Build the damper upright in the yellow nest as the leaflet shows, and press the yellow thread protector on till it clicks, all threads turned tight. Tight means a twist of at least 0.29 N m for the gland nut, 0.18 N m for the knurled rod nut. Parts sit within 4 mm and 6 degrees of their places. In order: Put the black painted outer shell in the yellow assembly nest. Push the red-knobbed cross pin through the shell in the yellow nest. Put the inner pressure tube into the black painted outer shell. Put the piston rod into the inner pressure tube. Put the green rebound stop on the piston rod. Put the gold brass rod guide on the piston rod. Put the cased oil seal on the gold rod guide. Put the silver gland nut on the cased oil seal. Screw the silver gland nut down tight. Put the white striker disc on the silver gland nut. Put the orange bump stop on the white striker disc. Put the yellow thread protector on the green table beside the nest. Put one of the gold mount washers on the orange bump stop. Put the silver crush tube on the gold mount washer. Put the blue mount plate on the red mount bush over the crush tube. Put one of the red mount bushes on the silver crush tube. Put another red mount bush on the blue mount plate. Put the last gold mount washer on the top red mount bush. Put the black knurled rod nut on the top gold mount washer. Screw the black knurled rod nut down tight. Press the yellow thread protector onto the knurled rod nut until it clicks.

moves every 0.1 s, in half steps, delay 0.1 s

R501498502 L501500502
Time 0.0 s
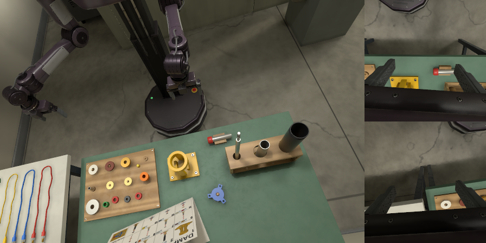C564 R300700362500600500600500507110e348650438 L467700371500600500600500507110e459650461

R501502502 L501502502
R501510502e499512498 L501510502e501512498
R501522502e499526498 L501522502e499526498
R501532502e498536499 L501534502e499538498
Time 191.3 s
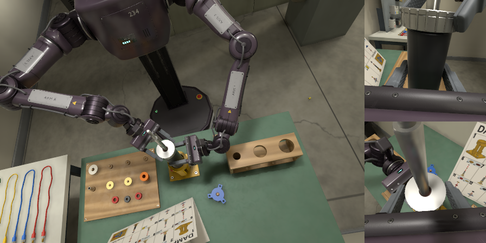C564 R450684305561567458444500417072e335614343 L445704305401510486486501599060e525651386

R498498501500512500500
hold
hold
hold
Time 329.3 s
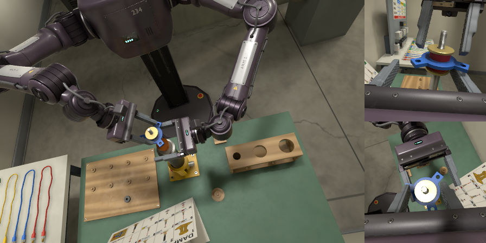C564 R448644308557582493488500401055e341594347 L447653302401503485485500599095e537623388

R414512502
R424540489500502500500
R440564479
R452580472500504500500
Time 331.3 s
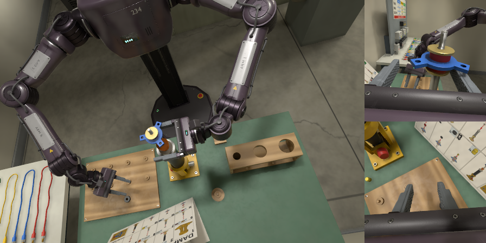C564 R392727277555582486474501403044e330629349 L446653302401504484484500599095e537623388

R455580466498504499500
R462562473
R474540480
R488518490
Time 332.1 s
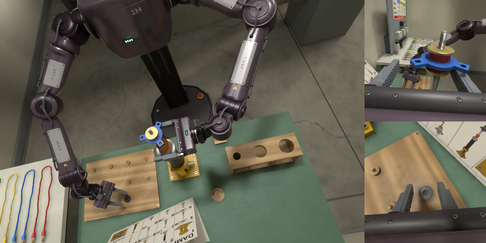C564 R380747268555582484472500404044e343644345 L446653302401504485485500599095e537623388

R501502504
R501520502
R503538503
R503538505
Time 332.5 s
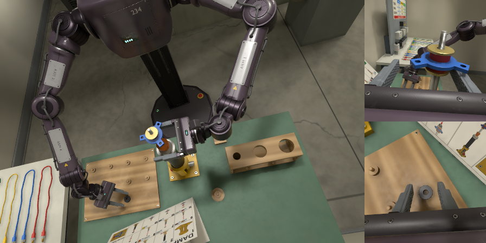C564 R380750268555582484472500404044e345646345 L446653302401504485485500599095e537623388

R501526504
R501512504
hold
hold
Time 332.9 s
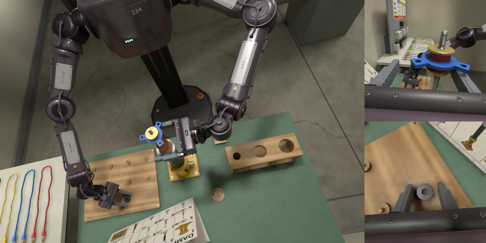C564 R380756268555582484472501404044e352653346 L446653302401504485485500599095e537623388

R501496504500500500460
R501496504500500500460
R502496507499500502460
hold
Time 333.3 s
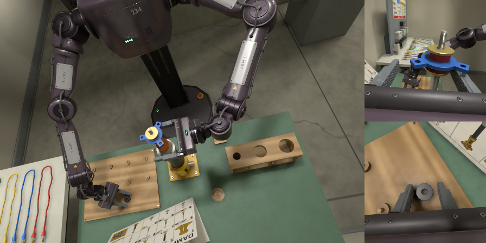C564 R380757268555582484472500404044e353653346 L446653302401504485485500599095e537623388

R499496504500500500468
R501496504
R503492505 L501498504500500500460
R501472504 L501498504500500500460
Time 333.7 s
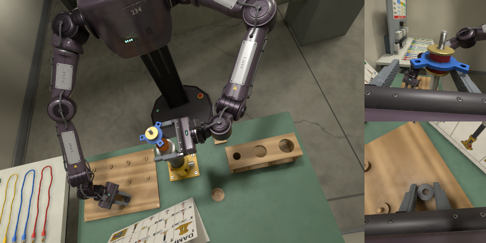C564 R380757268555582484472500404029e352653346 L446653302401504485485500599095e537623388

R499448504 L501498502500500500460
R500420506
R504402509
R511394513 L501498504500500500460
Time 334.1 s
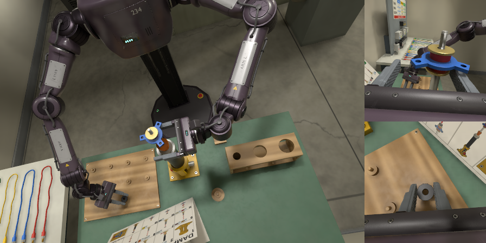C564 R380747268555582484471500404029e342643346 L446653302401504485485500599083e537623388

R519394520500498500500 L501498502500500500460
R532398528500496500500 L501498502498500499460
R540402534501494498500 L501498502498500499460
R543404537501494498500 L503500503500500500460
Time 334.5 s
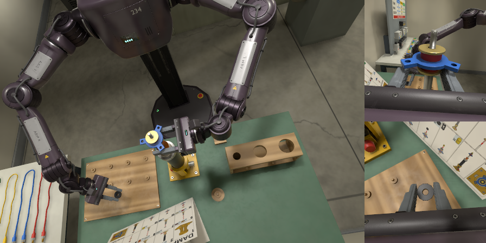C564 R384724272555582484473499404029e329628349 L446653302401504485485500599055e537623388

R543404539502496501500e478454512 L504500501500498500460
R543404539502496501500e486454513 L502500501500500500490
R545404538500494500500 L501500502500500500490
R545406538500494500500 L502500507500500500490
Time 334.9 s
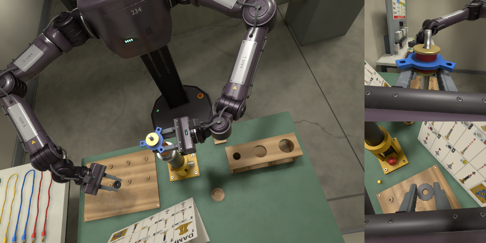C564 R392706279556582486475500403029e323618354 L446653302401504485485501599041e537623388

R543406537502494501500 L501500513
R543404537 L498500516
R543404539500496500500 L497500518
R545406540500494500500
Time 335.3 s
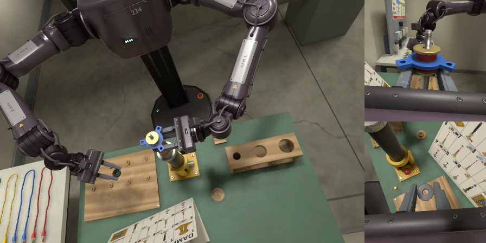C564 R402685286556582488479500402029e320611357 L446653303401504485485501599041e538622388

R545406540501494498500
R545406538501494498500
R543406537500494500500
R543406539e521460493
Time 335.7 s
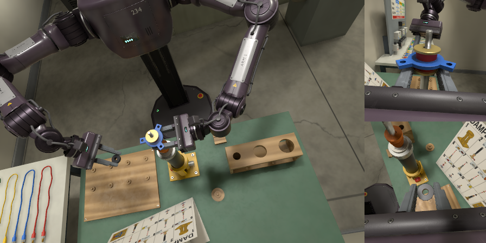C564 R412662295557582490483500401029e321606358 L446653305401504485485501599041e539622389

R545406540500496500500e525456493
R554410538500494500500
R562418532502494501500
R571438522
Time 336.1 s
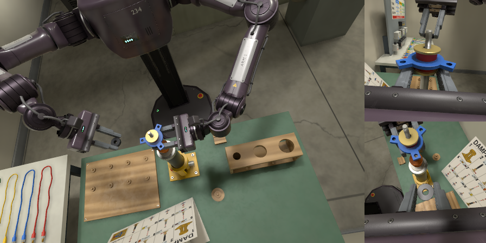C564 R423642303557582492487500401029e325597357 L446653305401504485485501599041e539622389

R579458514500498500500
R581478507
R579490500
R568498496
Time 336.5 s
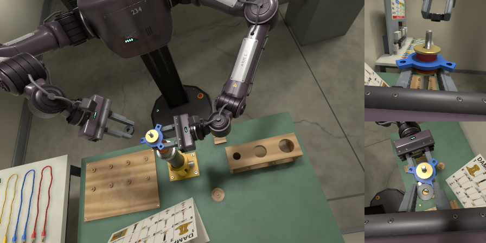C564 R439632306557582494489500401029e337590351 L446653305401504485485501599041e539622389

R551500498
R525500499
R506500502
hold
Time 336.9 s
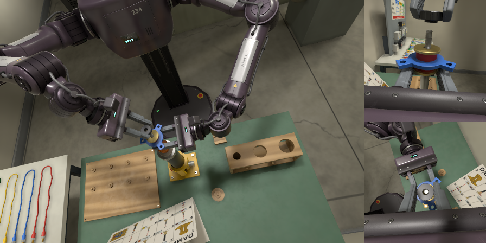C564 R451632305557582494489500401029e346588347 L446653305401503485485501599041e539622389

hold
R499498502
hold
R499502502
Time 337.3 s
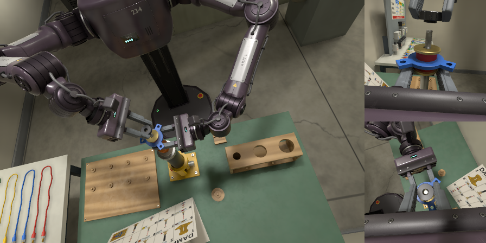C564 R451632305557582494489500401029e346589347 L446653305401504485485501599041e539622389

R499506504
R499508504
R499506502
R499504502
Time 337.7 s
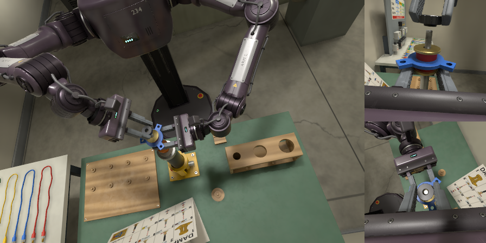C564 R451634305557582494489500401029e346589347 L446653305401504485485501599041e539622389

R499504504
R499504504
R499504504
R499504504
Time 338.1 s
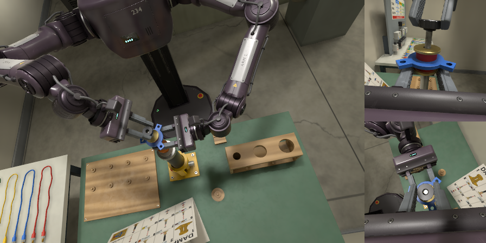C564 R451635305557582494489500401029e346590347 L446653305401504485485501599041e539622389

R499506502
R499508502e502498501
R499508502
R499506502
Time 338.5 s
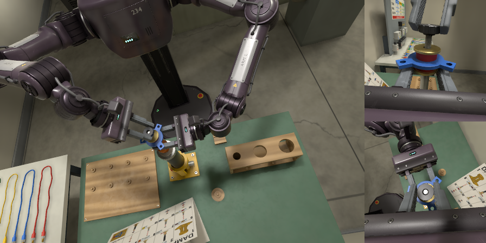C564 R451637305557582494489500401029e346590347 L446653305401504485485501599041e539622389

R499508502
R499508504
R499508504
R499506502
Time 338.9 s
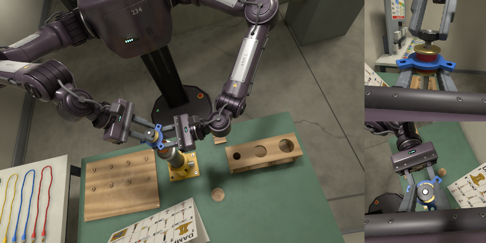C564 R451639305557582494489500401029e345591347 L446653305401504485485501599041e539622389

R499504502
hold
hold
hold
hold
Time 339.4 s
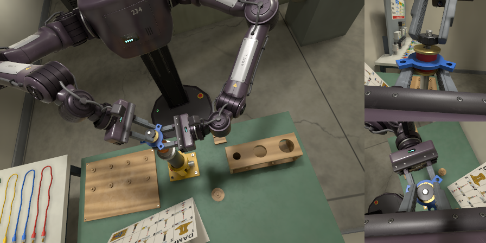C564 R451640305557582494489500401029e345591347 L446653305401504485485501599041e539622389

R499500502500504500500
R498500501500522500500
R498500499500544500500
R496500499500566500500
R497500497500578500500
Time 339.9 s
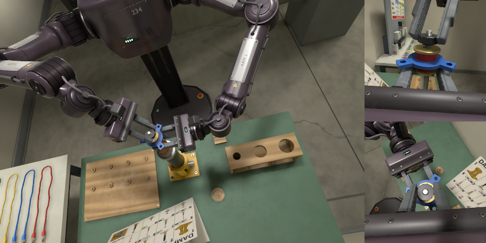C564 R451640305555582484472500404029e344591347 L446653305401504485485501599041e539622389

R497500497500582500500
R498500499500580500500e563462497
R498500501500570500500e569448507
R498500501500556500514e565446514
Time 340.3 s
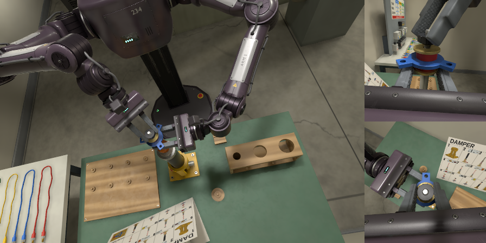C564 R450640304536582455422500437029e353586346 L446653305401504485485501599041e539622389

R496500501500536500500e546462515
R497500503502512501500e520478512
R499500502508478502500e485492508
R499500504512446508500
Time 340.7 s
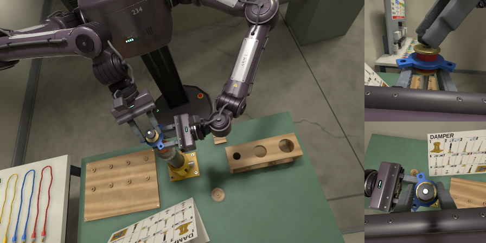C564 R450640304522582447408500461043e362577350 L446653305401503485485501599040e539622389

R498500506515422513500
R500502506516408517500
R500502506515402521500
R502502509510400522500
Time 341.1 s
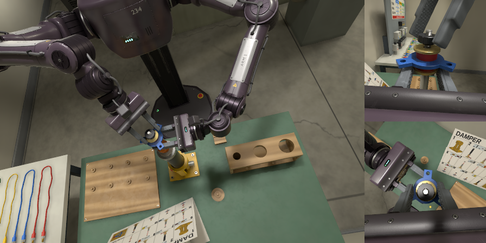C564 R450640304536589473441499419043e355579350 L446653305401504485485501599040e539622389

R499500510505400524500
R497498510501400525500
R496498507495400526500
R495498505491400524500
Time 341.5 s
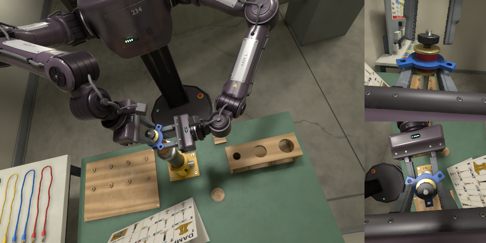C564 R450641305527596503513500401043e370574351 L446653304401504485485501599040e539622389

R493498502486402521500 L499500504
R496498501482404518500
R493500502484416514500e553474546
R493500502487432511475
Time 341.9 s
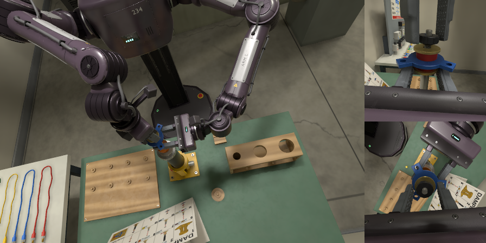C564 R450641305506600506577499437043e389566360 L446653305401504485485501599040e539622389

R494500500491460504500
R496500501496484501500
R496500501500494500500
hold
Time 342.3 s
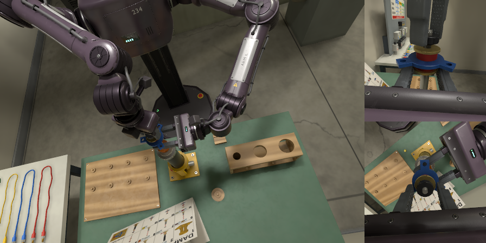C564 R449641306500600500594500466035e392563366 L446653305401504485485501599040e539622389

hold
hold
hold
hold
hold
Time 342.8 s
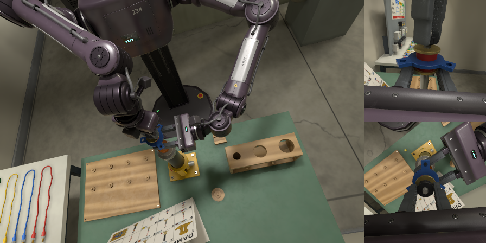C564 R449641305500600500594500467030e392563366 L446653305401504485485501599040e539622389

hold
hold
R495498503
hold
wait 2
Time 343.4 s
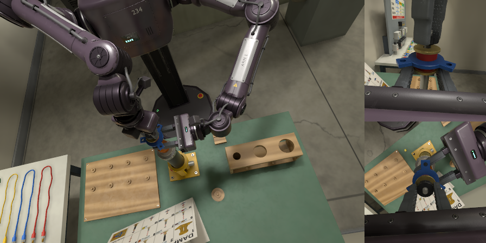C564 R449641305500600500594500467030e392562366 L446653305401504485485500599040e539622389

R496498501500534500500
R496498501500568500500
R496498501500592500500
R498498501500608500500
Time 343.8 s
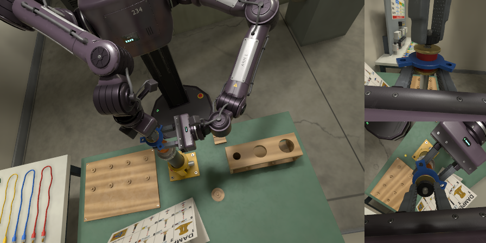C564 R449641305500600500578500437030e392564364 L446653305401504485485500599040e539622389

R497498503500616500500
R497498503498616499500 L497500503500500500500
R495498503498616499500e502514486
R495500503501616498500e504506495
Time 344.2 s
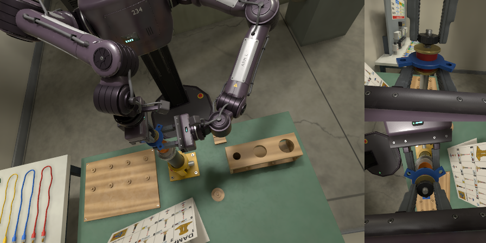C564 R449641305500600500502500400030e392568360 L446653305401503485485500599040e539622389

R497500503501616498500e507504498
R497500503500616500500e509506498
R498500501500618500500e509504498
R498500501500618500500e507506496
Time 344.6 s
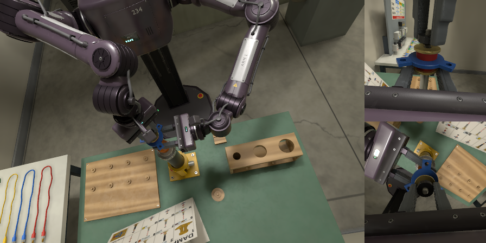C564 R449641305500600500423500436030e391568359 L446653305401503485485500599040e539622389

R497498503500616500500e507506498
R497498503500616500500e507506498
R497498503500618500500e504504499
R497498503498618499500e505504497
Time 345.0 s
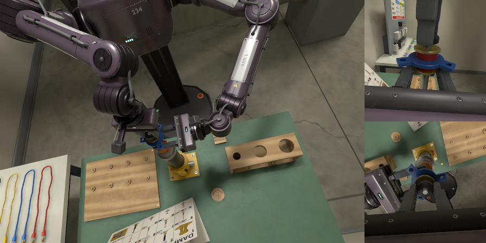C564 R449641305500600500402500519030e392568359 L446653305401503485485500599040e539622389

R497498503498618499500e504504499
R497500503501616498500e507506498
R498500501501616498500e507504498
R496500501500618500500e507504498 L498500501
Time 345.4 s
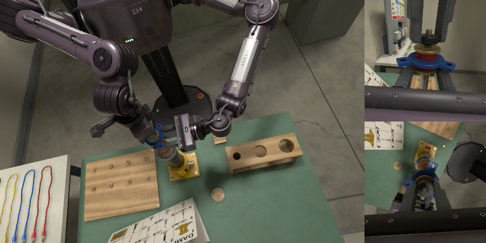C564 R449641305500600500454500589030e391568359 L446653305401503485485500599040e539622389

R496500501500618500500e507504498
R497500503500618500500e505508497
R497500503498616499500e506506500
R498500501500616500500e506506500
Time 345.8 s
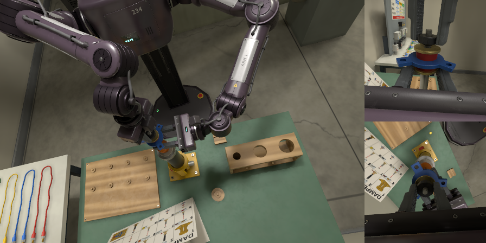C564 R449641305500600500530500595030e391568359 L446653305401503485485500599040e539622389

R496498501500618500500e507504498
R496498501500616500500e505510491
R497498503500600500500e505514491
R497498503500580500513e507510496
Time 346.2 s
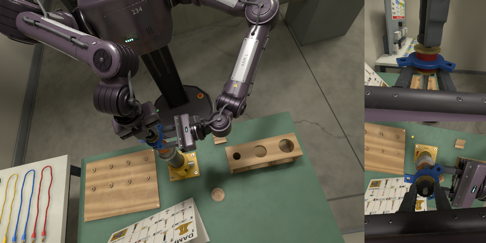C564 R449641305500600500596500529030e392569358 L446653305401503485485500599040e539622389

R497498503500548500500
R495498503498514499500
R495498503499474498500
R497500503501438498500
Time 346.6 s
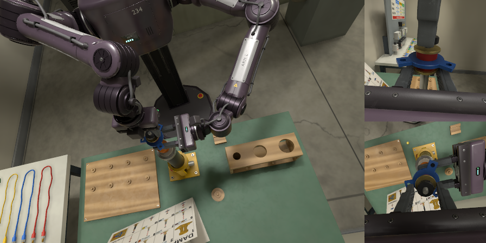C564 R449641305500600500600500503043e391569358 L446653305401503485485500599040e539622389

R498500501500408500500e513486518
R498500501500390500500
R497500503500384500500
R497500503500384500500
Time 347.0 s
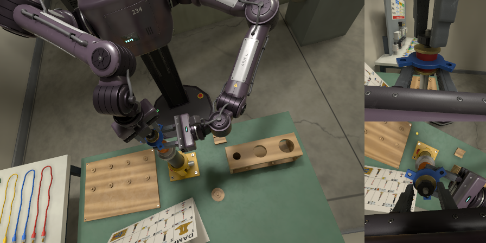C564 R449641305500600500573500568043e391566361 L446653305401503485485500599040e539622389

R495498503500384500500e509500505
R495498503500384500500e506508493
R498500501500384500500e505506495
R498500501498382499500e507504498
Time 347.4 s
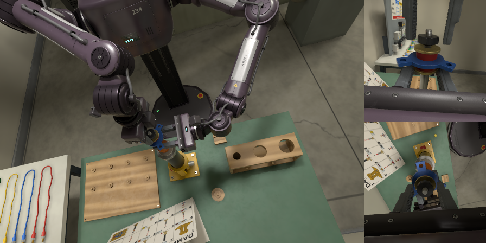C564 R449641305500600500493500600043e392564363 L446653305401503485485500599040e539622389

R497500503498382499500e506502500
R497498503500384500500e508502500
R498498501500384500500e509504498
R498498501500384500500e507504498
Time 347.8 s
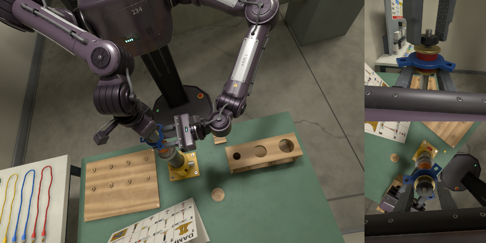C564 R449641305500600500418500557043e392564364 L446653305401503485485500599040e539622389

R496500501500384500500e507504498
R498500501500390500500e505506497
R497498503500432500500
hold
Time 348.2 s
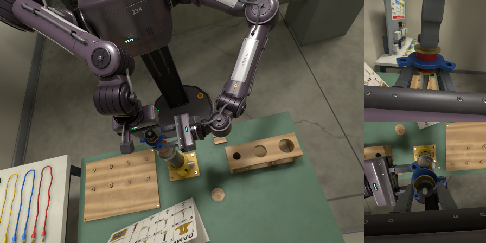C564 R449641305500600500402500479043e392564364 L446653305401503485485500599040e539622389

hold
R498500501500500500500
hold
R496500501501492498500
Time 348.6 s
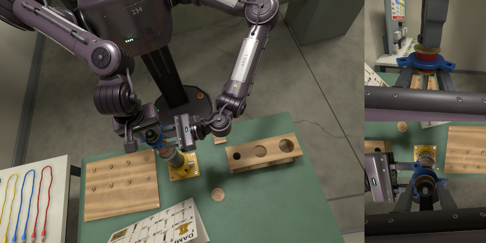C564 R449641305500600500403500475043e392564364 L446653305401503485485500599040e539622389

R495500503501452498500e501504496
R495498503498406499500e505504497
R498498501498386499500e507504498
R498498501500384500500e509504498
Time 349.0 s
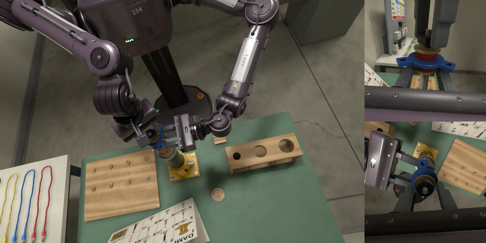C564 R449641305500600500426500433043e392563364 L446653305401503485485500599040e539622389

R497500503500384500500e509504498
R497500503500384500500e507506496
R498500501500382500500e507504498
R498500501500382500500e507504498
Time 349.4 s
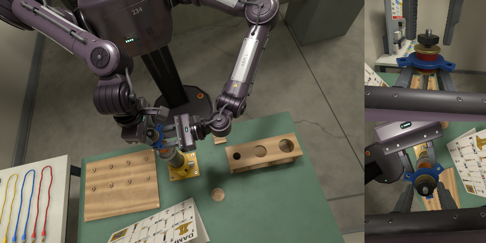C564 R449641305500600500505500400043e392563365 L446653305401503485485500599040e539622389

R497500503500384500500e508502500
R497500503500386500500
R496498501500400500500
R496496501500420500475
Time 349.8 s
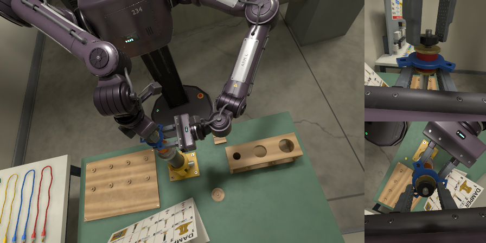C564 R449641305500600500580500440043e392562366 L446653305401503485485500599040e539622389

R497498503500452500500
R498500501500486500500
R498500501500528500500
R498500501500564500500
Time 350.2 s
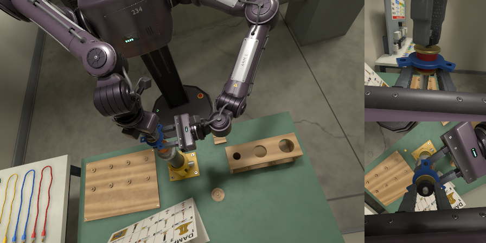C564 R449641305500600500593500462029e393561369 L446653305401503485485500599040e539622389

R497500503501592498500
R497500503501608498500
R498500501500616500500
R498500501500616500500
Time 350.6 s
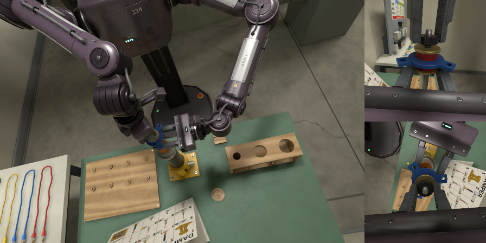C564 R449641305500600500545500411029e392563365 L446653305401503485485500599040e539622389

R498500501500616500500
R497500503500618500500
R497500503498618499500e502520480
R495500503498616499500e503510490
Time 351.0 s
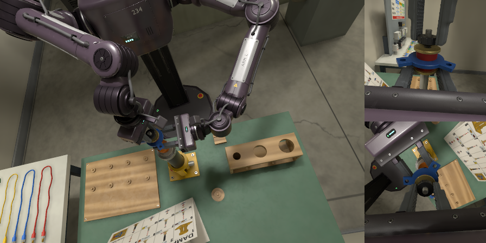C564 R449641305500600500468500405029e392567360 L446653305401503485485500599040e539622389

R495500503500616500500e505504497
R498500501500616500500e506506500
R498500501500618500500e506504500
R498500501500618500500e505506497
